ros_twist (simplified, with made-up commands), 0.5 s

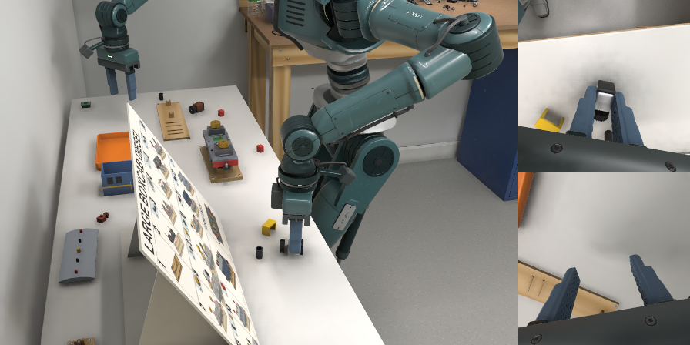R 537 -162 928, -2 0 -100, 66 -75 -2, 60. L 252 509 874, 0 0 -100, 32 95 1, 19. Base. Camera 506 1295 1485, -20 -85 -49, -97 23 0

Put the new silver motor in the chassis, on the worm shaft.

right_twist: {linear: {x: 0.150, y: -0.181, z: -0.024}, angular: {x: 0.00, y: -0.02, z: 1.31}}
right_gripper: {position: 0.067}
left_twist: {linear: {x: 0.000, y: 0.000, z: 0.000}, angular: {x: 0.00, y: 0.00, z: 0.00}}
left_gripper: {position: 0.000}
cmd_vel: {linear: {x: 0.000, y: 0.000}, angular: {z: 0.000}}
